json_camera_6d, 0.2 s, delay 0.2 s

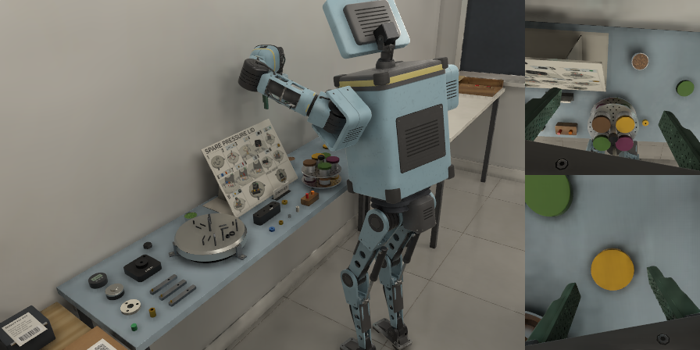R 343 -199 2309, 2 93 37, -76 -22 61, 76. L 62 -318 1955, 7 90 43, 75 -33 57, 110. Base. Camera 895, -7 -90 -43
{"right": {"position": [0.343, -0.199, 2.309], "rotation": [-0.649, 0.292, -0.702, -0.760, -0.222, 0.611], "gripper": 0.076}, "left": {"position": [0.062, -0.318, 1.955], "rotation": [-0.654, -0.285, 0.701, 0.754, -0.326, 0.570], "gripper": 0.110}, "base": [0.000, 0.000, 0.000]}

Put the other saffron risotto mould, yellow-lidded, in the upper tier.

{"right": {"position": [0.345, -0.182, 2.316], "rotation": [-0.649, 0.294, -0.702, -0.761, -0.225, 0.609], "gripper": 0.076}, "left": {"position": [0.062, -0.318, 1.955], "rotation": [-0.654, -0.284, 0.701, 0.754, -0.326, 0.570], "gripper": 0.110}, "base": [0.000, 0.000, 0.000]}
